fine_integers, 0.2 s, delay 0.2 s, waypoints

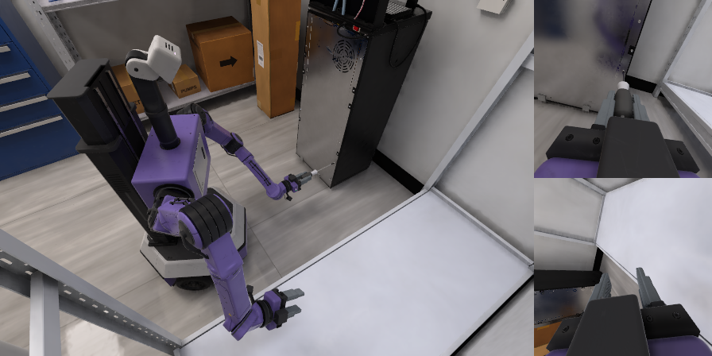R 440 -445 444, 81 31 -50, -21 -64 -74, 47. L 600 244 242, 89 46 0, 46 -88 12, 29. Base. Camera 354 -671 1312, 2 65 -76, 100 -6 -3
44035,-44467,44405,-21596,7302,-10058,4696,60030,24353,24242,-19704,-6019,-20236,2935,0,0,0

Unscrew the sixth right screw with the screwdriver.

44040,-44457,44423,-21670,7309,-10015,4697,60371,24580,24357,-17858,-19864,-24860,1972,5,4,1
